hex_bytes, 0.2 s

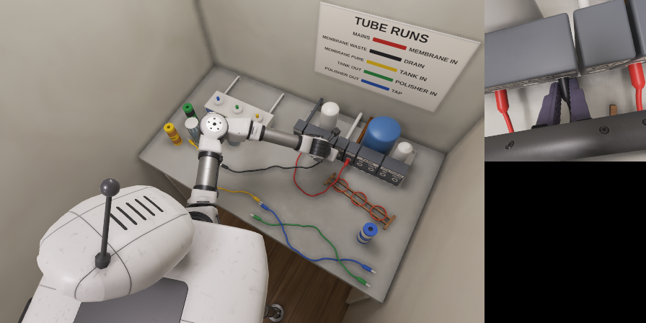R 181 1115 612, 25 88 40, 84 1 -54, 13. Base. Camera 1993, -13 87 47, 99 15 0

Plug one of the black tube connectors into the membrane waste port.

80B7FE8157F9809801BDE7FB802801
